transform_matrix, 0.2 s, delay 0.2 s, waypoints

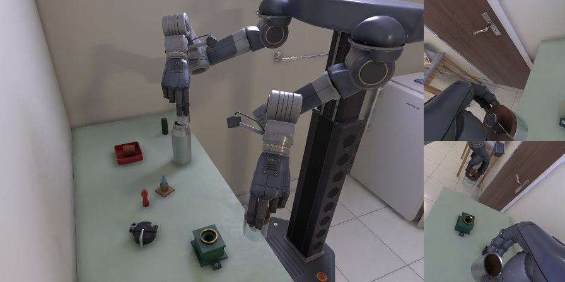R 508 -39 1177, 0 0 -100, 40 92 0, 33, tips 15 22 124, 24 70 125, 6 71 125, -10 43 56, -22 42 51. L 484 332 1083, 0 0 -100, -69 -72 0, 48, tips 15 -15 124, 24 -79 125, 6 -77 126, -10 -43 56, -22 -42 51. Base. Camera 796 709 1575, -38 -75 -54, -89 45 1
right matrix: -0.916 0.402 0.000 0.508 0.402 0.916 -0.003 -0.039 -0.001 -0.003 -1.000 1.177; gripper: 0.033; thumb: 0.015 0.022 0.124; index: 0.024 0.070 0.125; middle: 0.006 0.071 0.125; ring: -0.010 0.043 0.056; little: -0.022 0.042 0.051
left matrix: 0.722 -0.692 0.003 0.484 -0.692 -0.722 0.000 0.332 0.002 -0.002 -1.000 1.083; gripper: 0.048; thumb: 0.015 -0.015 0.124; index: 0.024 -0.079 0.125; middle: 0.006 -0.077 0.126; ring: -0.010 -0.043 0.056; little: -0.022 -0.042 0.051
base: 0.000 0.000 0.000

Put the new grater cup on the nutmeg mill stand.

right matrix: -0.916 0.401 0.006 0.523 0.401 0.916 -0.003 0.058 -0.007 0.000 -1.000 1.176; gripper: 0.019; thumb: 0.016 0.038 0.121; index: 0.023 0.060 0.123; middle: 0.006 0.062 0.122; ring: -0.010 0.042 0.057; little: -0.021 0.042 0.051
left matrix: 0.729 -0.684 0.001 0.484 -0.684 -0.729 -0.002 0.332 0.002 0.001 -1.000 1.083; gripper: 0.033; thumb: 0.018 -0.045 0.117; index: 0.022 -0.063 0.122; middle: 0.006 -0.064 0.121
